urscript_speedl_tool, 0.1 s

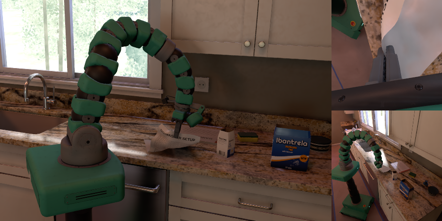R 59 502 1488, -15 98 8, 29 -3 96, 2. Camera 619, 1 26 97, 100 -3 0

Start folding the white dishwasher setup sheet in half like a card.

speedl(in_tool([0.018, -0.006, -0.060, 0.03, -0.30, 0.11]), a=5)
rq_move(255)
